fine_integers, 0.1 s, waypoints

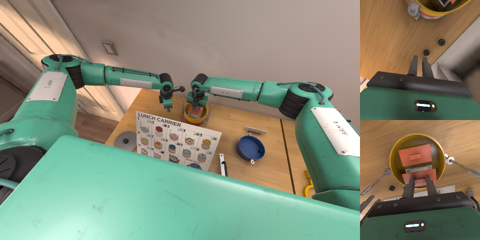R 594 38 141, 1 0 -100, -14 -99 0, 29. L 565 205 132, -1 0 -100, -93 -37 0, 13. Base. Camera 125 19 739, 52 13 -84, 25 -97 0
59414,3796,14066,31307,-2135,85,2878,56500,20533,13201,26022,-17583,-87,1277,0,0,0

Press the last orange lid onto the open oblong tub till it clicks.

59392,3817,14069,31304,-2137,80,1922,56503,20500,13206,25915,-17773,-91,1277,0,-52,-2
